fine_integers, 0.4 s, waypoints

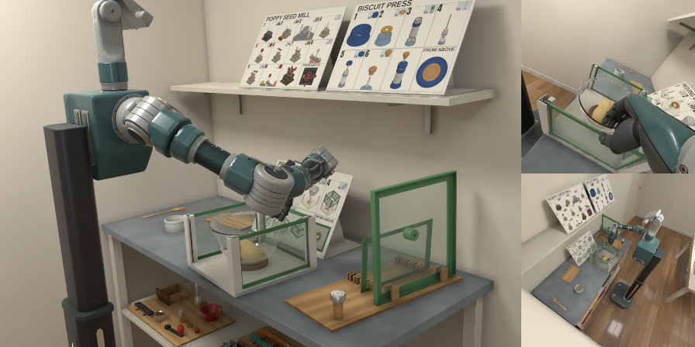R 443 -186 216, -26 12 -96, 4 99 12, 14, tips 15 32 124, 21 62 126, 4 61 125, -12 62 121, -27 64 109. Base. Camera -548 -1362 710, 60 76 -23, 77 -63 -5
44272,-18577,21623,-408,-28661,-1750,1390,1477,3232,12431,2090,6159,12558,401,6085,12527,-1231,6152,12132,-2695,6438,10932,0,0,0

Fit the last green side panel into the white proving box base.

49033,-22278,23220,-6973,-28199,-2407,1407,1462,3245,12430,2088,6165,12557,404,6098,12460,-1229,6158,12129,-2701,6442,10930,0,-1,-4
